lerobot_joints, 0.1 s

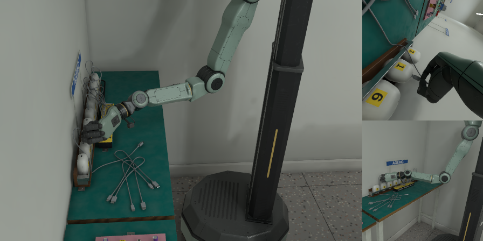R joints -38 15 79 43 -19 -124, 639 473 137, 94 24 -25, -24 97 3, 0, tips 22 46 129, 25 64 131, 8 54 76, -13 52 68. Torso joints 695. Base. Camera 91 1732 1114, 11 -82 -56, -99 -16 4
{"j1.pos": -38.5, "j2.pos": 14.7, "j3.pos": 78.9, "j4.pos": 43.3, "j5.pos": -19.4, "j6.pos": -123.6, "grip.pos": 0, "thumb_x.pos": 22.2, "thumb_y.pos": 46.2, "thumb_z.pos": 128.8, "index_x.pos": 25.0, "index_y.pos": 63.6, "index_z.pos": 130.9, "middle_x.pos": 8.4, "middle_y.pos": 54.0, "middle_z.pos": 76.3, "ring_x.pos": -13.3, "ring_y.pos": 52.0, "ring_z.pos": 67.6, "t1.pos": 695.2, "forward.pos": 0.0, "left.pos": 0.0, "turn_left.pos": 0.0}

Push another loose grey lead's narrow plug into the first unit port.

{"j1.pos": -38.5, "j2.pos": 14.9, "j3.pos": 77.7, "j4.pos": 45.1, "j5.pos": -18.9, "j6.pos": -125.4, "grip.pos": 0, "thumb_x.pos": 23.1, "thumb_y.pos": 50.3, "thumb_z.pos": 126.8, "index_x.pos": 25.9, "index_y.pos": 59.4, "index_z.pos": 128.3, "middle_x.pos": 8.4, "middle_y.pos": 53.4, "middle_z.pos": 75.9, "ring_x.pos": -13.3, "ring_y.pos": 51.5, "ring_z.pos": 68.0, "t1.pos": 695.1, "forward.pos": 0.1, "left.pos": 0.0, "turn_left.pos": 0.0}
